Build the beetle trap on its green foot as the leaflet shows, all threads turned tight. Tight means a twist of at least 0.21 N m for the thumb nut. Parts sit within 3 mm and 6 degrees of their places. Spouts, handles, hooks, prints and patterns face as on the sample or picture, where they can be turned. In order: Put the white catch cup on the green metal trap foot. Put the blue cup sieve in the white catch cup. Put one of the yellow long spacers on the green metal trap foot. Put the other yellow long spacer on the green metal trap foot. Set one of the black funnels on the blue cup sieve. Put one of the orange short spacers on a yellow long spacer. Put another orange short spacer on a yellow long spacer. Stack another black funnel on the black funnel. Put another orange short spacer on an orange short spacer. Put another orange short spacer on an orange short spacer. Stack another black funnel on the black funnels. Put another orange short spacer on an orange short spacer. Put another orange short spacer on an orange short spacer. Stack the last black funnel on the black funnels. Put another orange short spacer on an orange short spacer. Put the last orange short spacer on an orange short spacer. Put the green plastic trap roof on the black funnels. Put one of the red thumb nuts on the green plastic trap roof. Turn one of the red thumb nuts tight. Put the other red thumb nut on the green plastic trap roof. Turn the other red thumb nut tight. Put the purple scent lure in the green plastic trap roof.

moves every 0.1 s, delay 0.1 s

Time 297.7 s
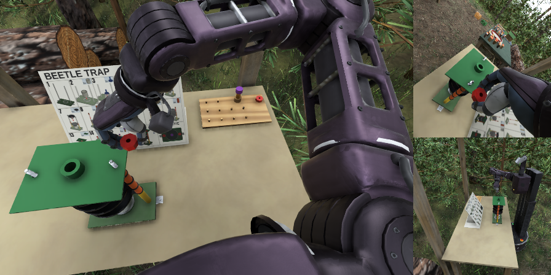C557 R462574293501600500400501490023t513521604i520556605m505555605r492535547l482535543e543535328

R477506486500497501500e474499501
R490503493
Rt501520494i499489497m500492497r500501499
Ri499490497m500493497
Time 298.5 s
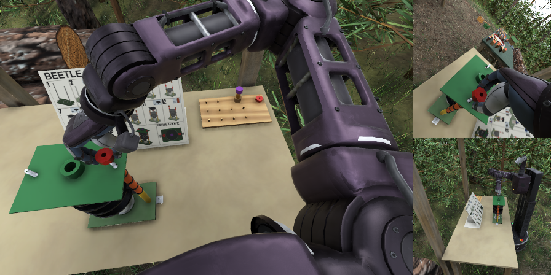C557 R456576290500600500401500485023t512521604i520557605m505556605r492536546l482535542e536535328

R499502500500475500500
R498502500500469500500
R498502499500465500500t502522493i498488496m499490496
R498503499500465500500t502525491i498486495m499488495
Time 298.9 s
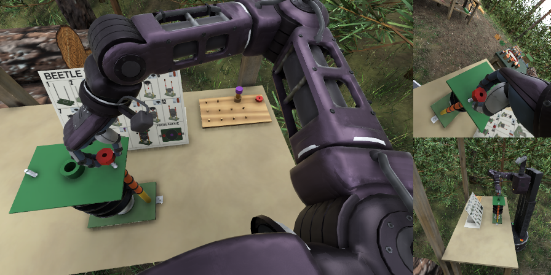C557 R455577290500600500415500448023t512521604i520557605m505556605r492536546l482535542e535541328

R498503499500466500500t503527490i498485495m499487495
R499503499500469500500e483509499
R499501498500477500500m500488495
R499500498501488500500
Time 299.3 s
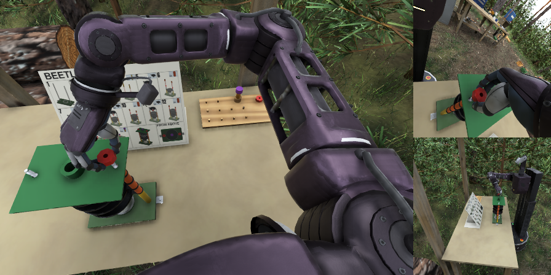C557 R455578290500600499443499418022t512521604i521556605m504555605r492536546l482535542e529546328

Rt503524492i497487496m500490496
Rt502519494i498490497m500492497
hold
hold
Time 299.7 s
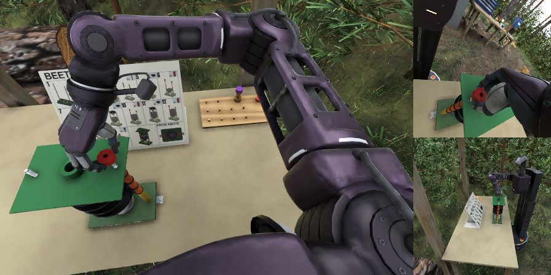C557 R455578290500600500446500416023t512520604i520556605m504555605r492536546l482535542e528546328

Ri498489497
hold
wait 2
R500501498
R500503498
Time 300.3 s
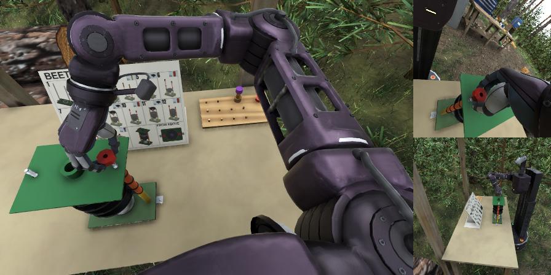C557 R455578290500600500446500416023t512521604i520557605m504555605r492536546l482535542e528546328

R500503498
R500503499
R500502499
R499502499
